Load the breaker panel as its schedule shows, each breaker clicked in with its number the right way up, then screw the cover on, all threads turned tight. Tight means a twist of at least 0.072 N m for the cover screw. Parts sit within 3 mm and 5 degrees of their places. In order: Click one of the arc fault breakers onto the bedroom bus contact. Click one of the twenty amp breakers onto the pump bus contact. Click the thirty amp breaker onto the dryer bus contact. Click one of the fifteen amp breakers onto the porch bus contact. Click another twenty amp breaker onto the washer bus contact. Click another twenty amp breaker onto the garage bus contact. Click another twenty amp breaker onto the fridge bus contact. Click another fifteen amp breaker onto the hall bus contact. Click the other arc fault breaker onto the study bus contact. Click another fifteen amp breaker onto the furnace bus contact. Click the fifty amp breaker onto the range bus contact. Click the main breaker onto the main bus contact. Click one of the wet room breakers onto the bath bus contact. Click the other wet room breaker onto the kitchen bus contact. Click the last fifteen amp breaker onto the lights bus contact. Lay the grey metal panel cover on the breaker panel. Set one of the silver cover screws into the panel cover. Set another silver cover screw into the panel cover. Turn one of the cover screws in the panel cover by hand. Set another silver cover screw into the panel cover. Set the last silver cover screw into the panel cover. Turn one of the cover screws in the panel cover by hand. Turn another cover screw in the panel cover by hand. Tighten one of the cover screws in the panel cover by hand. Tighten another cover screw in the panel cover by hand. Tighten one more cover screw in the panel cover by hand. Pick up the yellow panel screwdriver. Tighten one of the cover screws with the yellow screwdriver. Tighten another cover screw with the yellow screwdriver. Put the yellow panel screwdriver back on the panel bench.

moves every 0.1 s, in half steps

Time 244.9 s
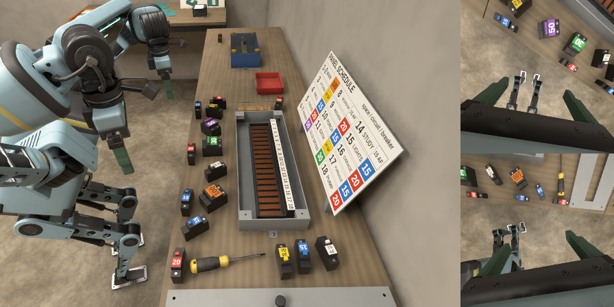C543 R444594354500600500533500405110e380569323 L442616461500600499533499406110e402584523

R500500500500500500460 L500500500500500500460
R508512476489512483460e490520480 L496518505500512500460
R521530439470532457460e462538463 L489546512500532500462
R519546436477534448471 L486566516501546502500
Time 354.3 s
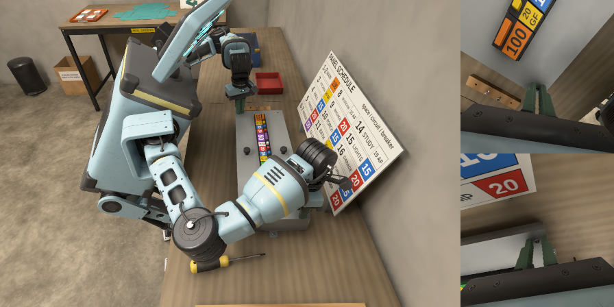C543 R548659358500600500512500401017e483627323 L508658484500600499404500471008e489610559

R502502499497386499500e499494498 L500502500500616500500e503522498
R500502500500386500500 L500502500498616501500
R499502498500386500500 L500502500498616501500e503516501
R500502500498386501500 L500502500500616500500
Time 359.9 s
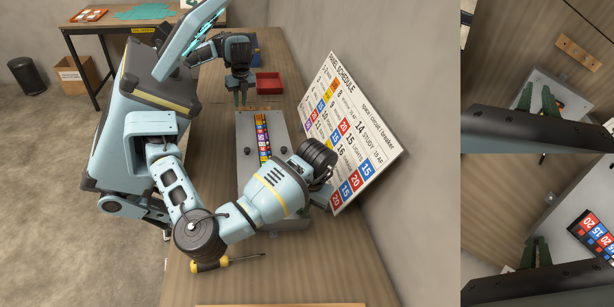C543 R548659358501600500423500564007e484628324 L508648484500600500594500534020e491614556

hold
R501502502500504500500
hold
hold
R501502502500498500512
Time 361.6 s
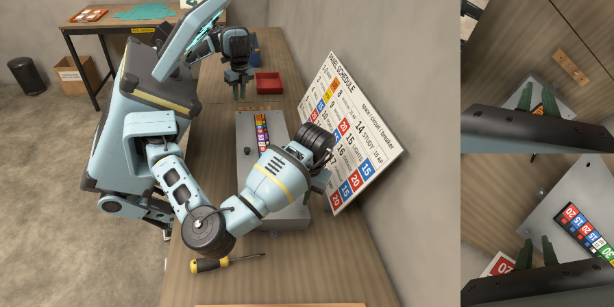C543 R547651367500600500414500550019e489627327 L507645494500600500582500557020e485609565

R476492634500410500500 L485506618500410500500
R475498637500408500500e562484546 L485506621500408500500
R473500633500408500500e561468551 L484508619501408502500
R473498633500408500500e562460560 L484506619501408502500
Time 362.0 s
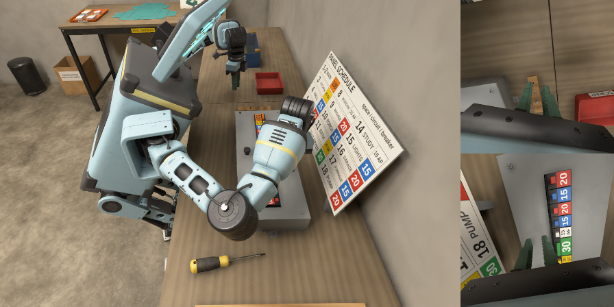C543 R542650396500600500401500485019e503624336 L503646520500600499529501596020e467610585

R474500635500408500500 L485506618502408499500
R474502635500408500500 L486508616502412499500
R473504633500410500500 L487510603501422502500
R475500632502410499500 L490504582501436502500
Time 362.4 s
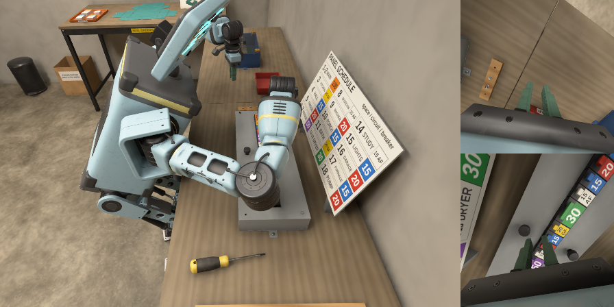C543 R536650425500600499433500426019e518621355 L500648544500600499465501594020e448614597

R475500632503408501500e543446601 L494502546503464501500e473508510
R476500634501408502500 L498500515502488499500e488498503
R477496631500410500500
R473500633502408499500e526484626
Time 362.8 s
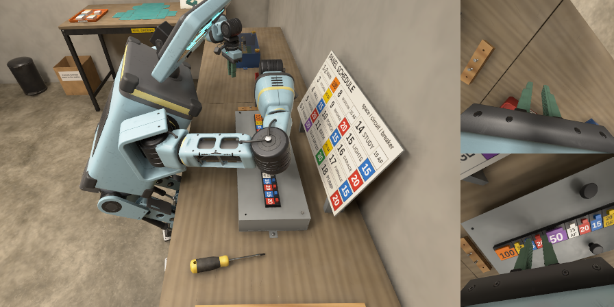C543 R531650453500600499495499400019e527614379 L499648550500600500450500587020e444614599

R476500634502408499500e512472623
R476500634502408499500e502478627
R476500634502408499500
R476504634502408499500
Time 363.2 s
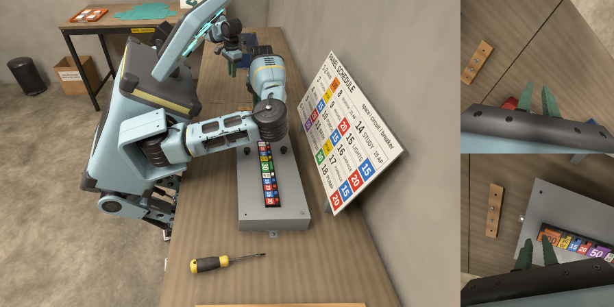C543 R526650479500600499552500415019e528610407 L499648550500600500450500587020e444614599

R477512631502408499500
R479524623502410499500
R484546593502420499500e472522587
R491560560502436499500
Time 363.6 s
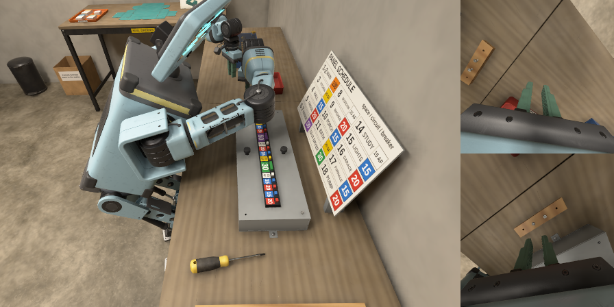C543 R521654506499600499594501466019e522614432 L499648550500600500450500587020e444614599

R498542527503464498500
R501516509502488499500
hold
R502500499
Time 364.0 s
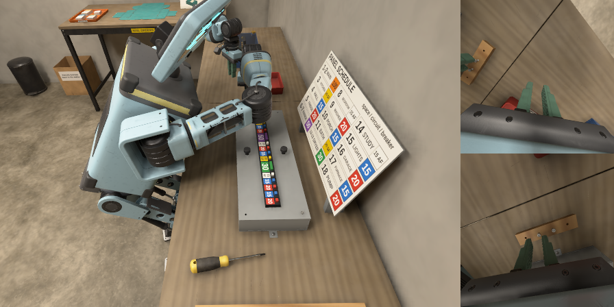C543 R520661511500600500599500488019e520617435 L499648550500600500450500587020e444614599

hold
hold
hold
R501500497
hold
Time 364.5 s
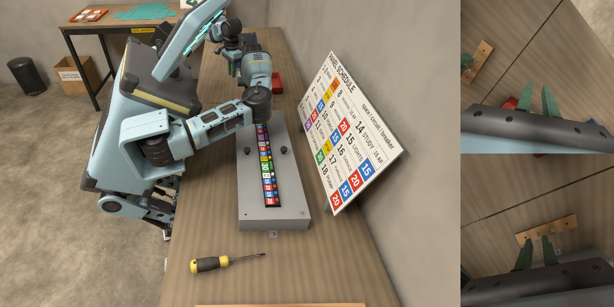C543 R521661511500600500599500488019e521617435 L499648550500600500450500587020e444614599

hold
hold
R501518502
R504534502
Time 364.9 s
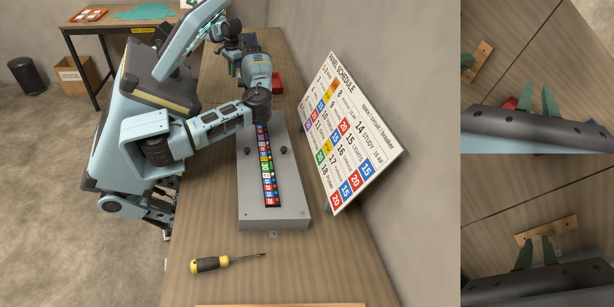C543 R521664511500600500599500488019e521618435 L499648550500600500450500587020e444614599

R504538502
R503528501
R500518500
R500512500
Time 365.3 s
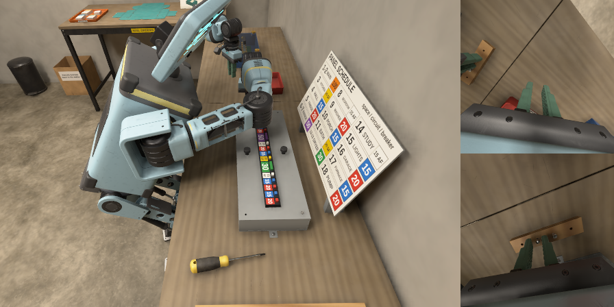C543 R521669511500600500599500488019e521622435 L499648550500600500450500587020e444614599

R500506500
hold
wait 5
R500500500500500500480
hold
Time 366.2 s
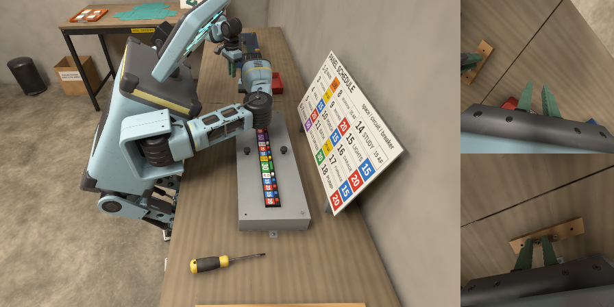C543 R521669511500600500599500488012e521622435 L499648550500600500450500587020e444614599

hold
hold
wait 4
R499478498
R498442494500498500500
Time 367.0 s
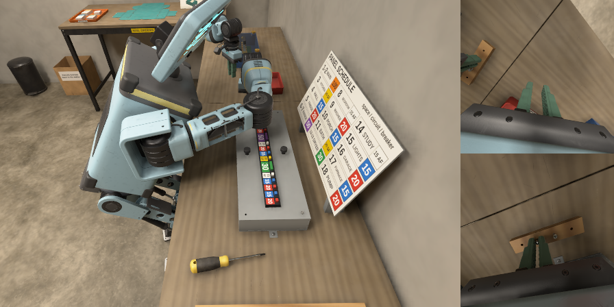C543 R521668511500600500599500488007e521621435 L499648550500600500450500587020e444614599

R497416473502488499500e507450477 L508494490500488500500
R495410437500474500500 L522482472500464500500
R493422400500460500500e525458413 L537480450501438502500
R493448377500450500500e526462381 L549494436503416501500
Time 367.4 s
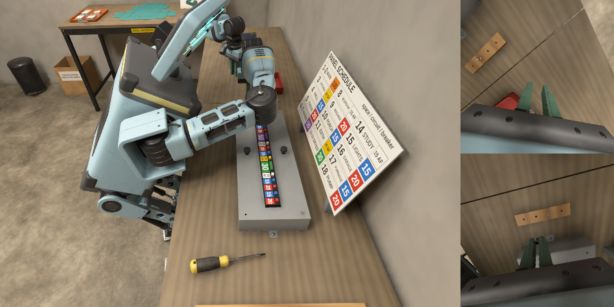C543 R520650499501600501600499506007e524612424 L504645544500600500431500572020e450611596

R490472364498444501500e523478372 L555508430502402499500
R487488361498442501500e513488368 L556512429502398499500
R487496361497442499500e503490363 L555512430502398499500
R489500360497444499500e493502367 L555514430502398499500
